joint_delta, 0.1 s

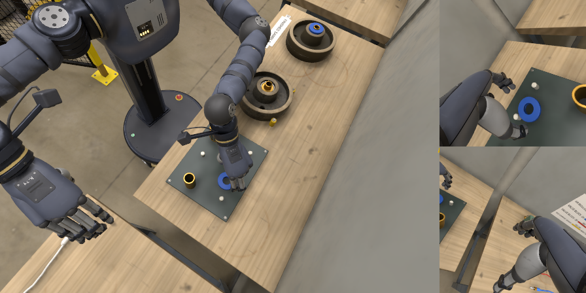R joints 76 84 -40 108 -95 90 -158, 462 -441 1111, 0 0 -100, 100 0 0, 96, tips 15 -12 123, 21 106 124, 4 106 125, -13 107 122, -28 104 102. L joints 81 -5 -78 68 48 -75 53, 602 -160 923, 0 1 -100, -94 34 1, 71, tips 15 -4 124, 23 -90 125, 7 -89 125, -10 -40 66, -22 -39 59. Torso joints 629. Camera 689 -343 1581, -23 32 -92, 74 67 5

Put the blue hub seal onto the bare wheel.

R500500500499501500499500 L509498481493511518510500t500500500i500500500r500500499l500500499
